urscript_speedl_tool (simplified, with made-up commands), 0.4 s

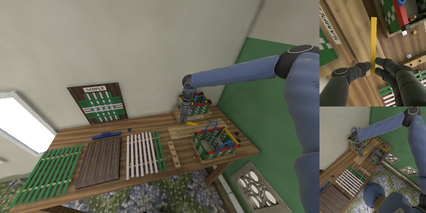R 192 673 605, 0 100 -7, -26 -7 -96, 7, tips 0 -15 176, 15 14 178, -15 16 177. Base. Camera 828, 0 65 76, 100 0 0

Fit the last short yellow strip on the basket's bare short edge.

speedl(in_tool([0.056, 0.055, -0.093, 0.01, -0.03, 0.70]), a=5)
rq_move(255)
set_thumb([0.000, 0.000, 0.000])
set_index([0.000, 0.000, 0.000])
set_middle([0.000, 0.000, 0.000])
set_base([0.000, 0.000, 0.000])
